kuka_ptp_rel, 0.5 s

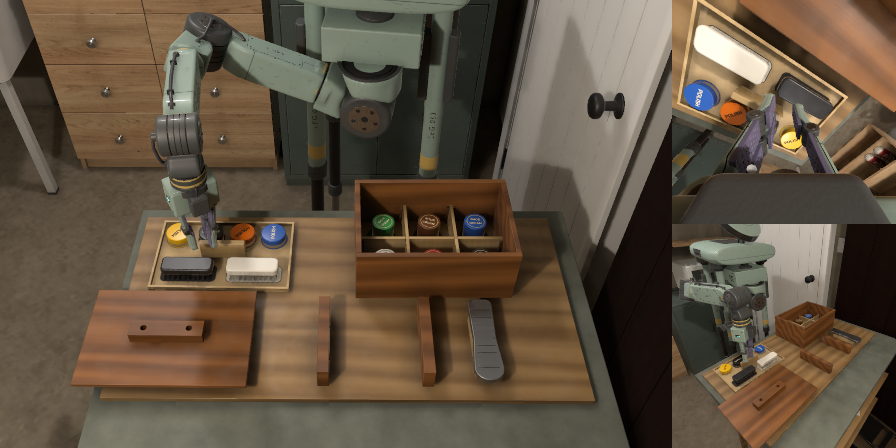R joints 92 111 -78 104 113 -96 -22, 602 -269 106, 0 0 -100, 62 -79 0, 22. Torso joints 567. Base. Camera 1466 131 1097, -68 -11 -72, -15 99 -1

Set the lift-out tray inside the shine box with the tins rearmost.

PTP_REL {A1 0.91, A2 0.14, A3 0.39, A4 1.37, A5 0.55, A6 0.25, A7 21.48}
